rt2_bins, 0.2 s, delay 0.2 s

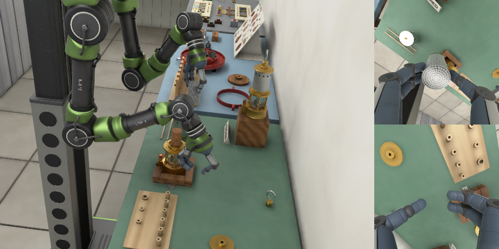R 422 -236 1021, 0 0 -100, -93 37 0, 34, tips 0 -26 130, 12 25 130, -12 25 131. L 379 77 1178, 1 0 -100, 58 -82 0, 40, tips 0 29 145, 12 -28 147, -12 -28 146. Base. Camera 420 -1333 1901, -3 84 -54, 99 9 8

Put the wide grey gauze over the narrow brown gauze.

0 128 128 128 128 128 128 188 128 128 128 128 128 128 128 128 128 115 94 128 128 128 112 205 128 128 128 128 128 128 128 128 128 128 128 128
